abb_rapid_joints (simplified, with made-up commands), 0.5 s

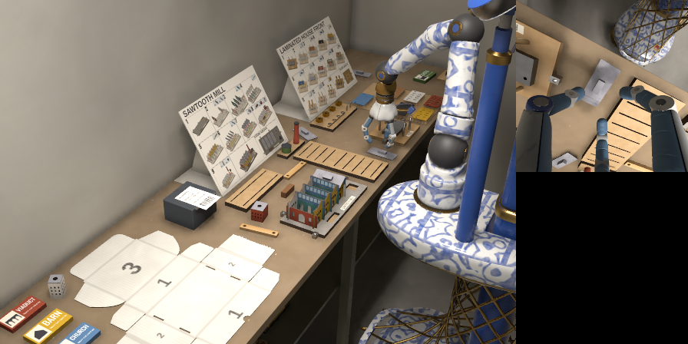R joints 88 21 60 127 -29 45 -95, 341 -211 53, -1 -3 -100, 7 100 -3, 59, tips 0 -37 147, 33 19 146, -33 19 146. Torso joints 515. Base. Camera -367 1712 1180, 45 -72 -53, -85 -53 -1
MoveAbsJ [87.8,21.3,59.6,126.6,-28.9,45.4,-95.1], v10, fine, tool0;
g_MoveTo 59.3;
Set_thumb [0.0,-37.2,146.7];
Set_index [32.7,18.6,146.3];
Set_middle [-33.0,19.2,146.3];
Set_torso [514.5];
Set_base [0.0,0.0,0.0];

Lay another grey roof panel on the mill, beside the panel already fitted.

MoveAbsJ [88.1,25.5,56.9,124.4,-30.9,45.4,-97.1], v50, fine, tool0;
g_MoveTo 59.6;
Set_thumb [0.0,-37.6,146.0];
Set_index [32.5,18.4,146.3];
Set_middle [-32.8,19.1,146.3];
Set_base [0.0,-0.1,0.0];
